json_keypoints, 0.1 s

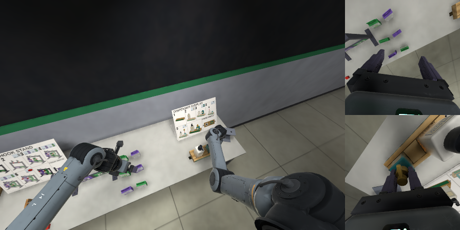R 316 -573 111, 1 0 -100, 82 57 1, 32. L 524 -9 345, 8 -17 -98, -86 -51 2, 94. Base. Camera 215 -52 1027, 46 -43 -78, -68 -73 0
{"right": {"points": [315.8, -572.8, 231.0, 295.1, -587.5, 110.9, 337.8, -557.6, 111.2]}, "left": {"points": [514.9, 12.1, 463.0, 475.2, -37.9, 346.5, 573.0, 20.6, 343.9]}, "base": [0.0, 0.0, 0.000]}

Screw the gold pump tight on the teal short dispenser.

{"right": {"points": [317.4, -572.5, 232.0, 307.4, -574.6, 112.0, 327.1, -571.6, 112.0]}, "left": {"points": [515.3, 11.8, 463.4, 475.6, -38.3, 346.9, 573.4, 20.2, 344.2]}, "base": [0.0, 0.1, 0.000]}
